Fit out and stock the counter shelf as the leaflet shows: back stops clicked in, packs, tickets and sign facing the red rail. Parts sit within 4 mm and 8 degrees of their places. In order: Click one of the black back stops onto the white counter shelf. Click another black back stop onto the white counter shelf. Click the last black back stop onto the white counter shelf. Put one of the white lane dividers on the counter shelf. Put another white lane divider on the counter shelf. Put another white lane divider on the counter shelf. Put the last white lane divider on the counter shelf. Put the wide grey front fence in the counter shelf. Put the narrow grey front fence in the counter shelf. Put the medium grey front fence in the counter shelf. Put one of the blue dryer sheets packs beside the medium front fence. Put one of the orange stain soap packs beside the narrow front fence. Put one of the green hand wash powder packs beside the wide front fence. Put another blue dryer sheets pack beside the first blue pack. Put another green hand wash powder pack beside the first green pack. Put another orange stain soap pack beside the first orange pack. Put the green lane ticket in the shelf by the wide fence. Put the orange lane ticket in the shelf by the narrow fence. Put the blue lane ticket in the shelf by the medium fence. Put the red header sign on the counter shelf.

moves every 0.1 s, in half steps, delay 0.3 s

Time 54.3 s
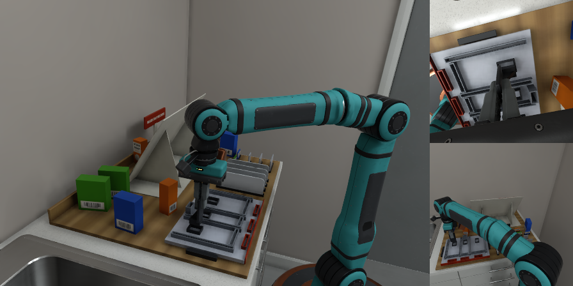C521 R497608425500600500404500529005

hold
hold
R501498504
hold
hold
R502498501
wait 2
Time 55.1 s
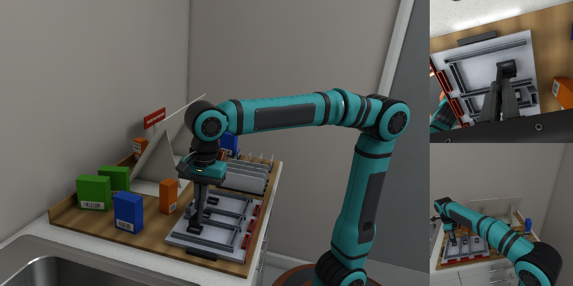C521 R497608425500600500404500529005

R502504501
R502512499
R502522499
R502528501
R502530501
R502530501
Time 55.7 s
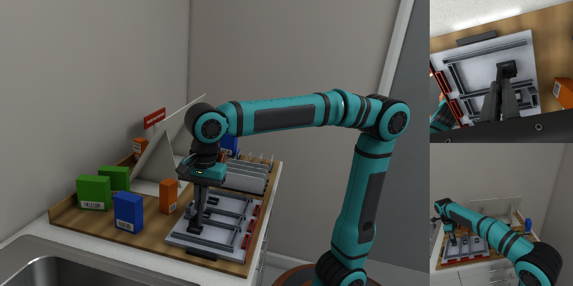C521 R497611425500600500404500529005

R502528501
R502532501
R502534501
R502532501
R502516501
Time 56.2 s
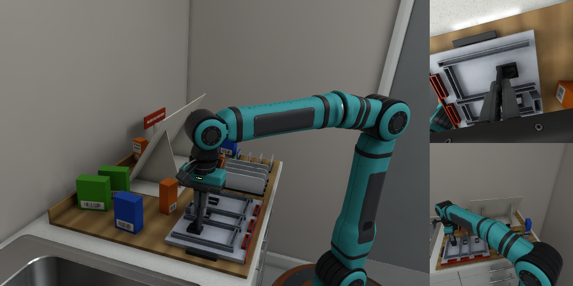C521 R497614425499600500404500529005

R502500501
R502498501
R502496501
hold
hold
R502496501500500500515
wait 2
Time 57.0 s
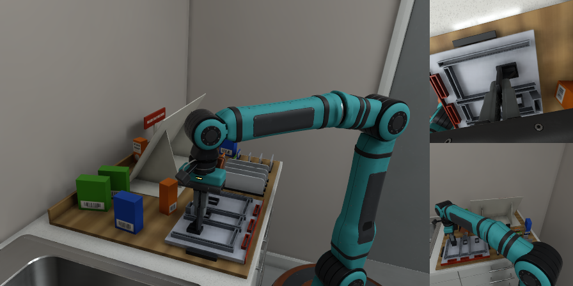C521 R497614425500600500404500529005

hold
R502488501
R502472501
R502452508
R503436518
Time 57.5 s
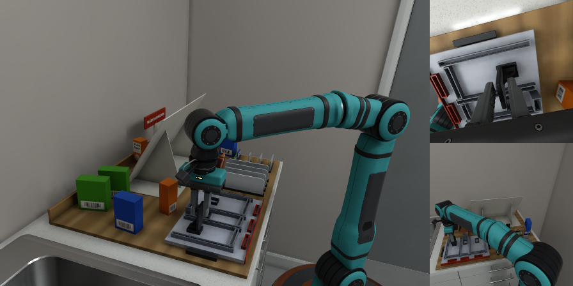C521 R497613425500600500404500529020

R506438546
R511456584
R513478619500500500508
R515494638
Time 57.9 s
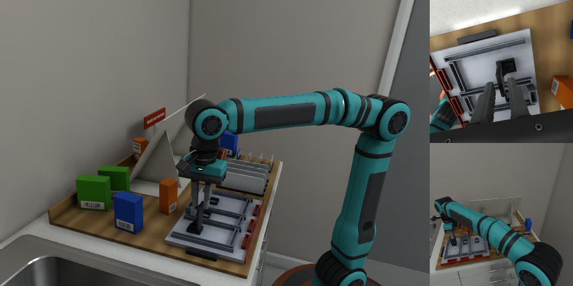C521 R497604427500600500404500529020

R514504642
R514510642
R514512642
R513512640
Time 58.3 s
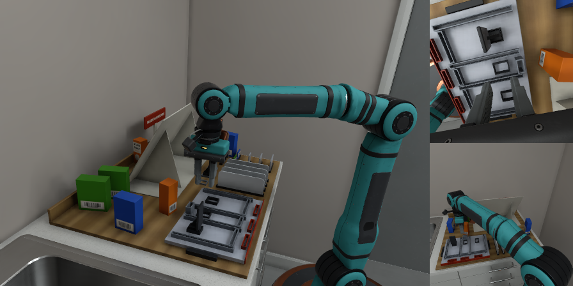C521 R499601449500600499404500529028

R511510641
R511508641
R511506639
R509504633
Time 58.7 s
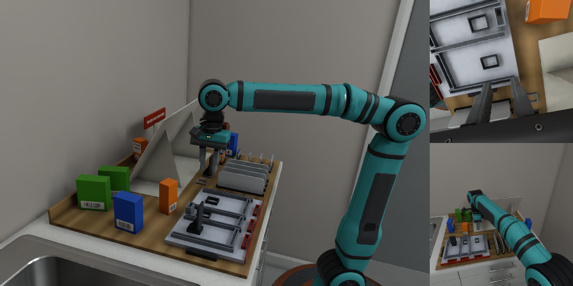C521 R501603475500600499404500529028

R507502619
R506500601
R504500574
R502504548
